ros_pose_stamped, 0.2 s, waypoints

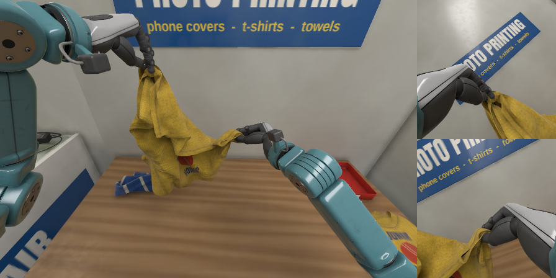R 563 -78 349, 50 80 -33, 86 -49 13, 0, tips 15 38 125, 22 49 125, 4 46 125. L 532 125 539, 64 -24 -73, -69 25 -68, 0, tips 6 -49 121, 20 -41 121, 4 -64 126. Base. Head 0 33. Camera 150 0 605, 84 0 -55, 0 -100 0
right_pose: {position: {x: 0.5627, y: -0.0785, z: 0.3492}, orientation: {x: -0.684, y: -0.442, z: -0.526, w: 0.246}}
right_gripper: {position: 0.0000}
right_thumb: {thumb_x: 0.0151, thumb_y: 0.0377, thumb_z: 0.1251}
right_index: {index_x: 0.0215, index_y: 0.0492, index_z: 0.1253}
right_middle: {middle_x: 0.0040, middle_y: 0.0458, middle_z: 0.1250}
left_pose: {position: {x: 0.5318, y: 0.1251, z: 0.5393}, orientation: {x: -0.534, y: 0.763, z: -0.300, w: 0.206}}
left_gripper: {position: 0.0000}
left_thumb: {thumb_x: 0.0055, thumb_y: -0.0492, thumb_z: 0.1211}
left_index: {index_x: 0.0201, index_y: -0.0405, index_z: 0.1214}
left_middle: {middle_x: 0.0045, middle_y: -0.0642, middle_z: 0.1257}
base: {forward: 0.0000, left: 0.0000, turn_left: 0.000}
head: {pan: 0.000, tilt: 0.577}

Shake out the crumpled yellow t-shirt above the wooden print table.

right_pose: {position: {x: 0.5621, y: -0.0924, z: 0.3876}, orientation: {x: -0.670, y: -0.482, z: -0.513, w: 0.236}}
right_thumb: {thumb_x: 0.0202, thumb_y: 0.0755, thumb_z: 0.1045}
right_index: {index_x: 0.0180, index_y: 0.0238, index_z: 0.1112}
right_middle: {middle_x: 0.0058, middle_y: 0.0351, middle_z: 0.1182}
left_pose: {position: {x: 0.5323, y: 0.1363, z: 0.5138}, orientation: {x: -0.539, y: 0.770, z: -0.282, w: 0.194}}
left_thumb: {thumb_x: 0.0192, thumb_y: -0.0774, thumb_z: 0.1055}
left_index: {index_x: 0.0182, index_y: -0.0279, index_z: 0.1133}
left_middle: {middle_x: 0.0045, middle_y: -0.0503, middle_z: 0.1201}
base: {forward: -0.0001, left: -0.0003, turn_left: 0.000}
head: {pan: 0.001, tilt: 0.580}
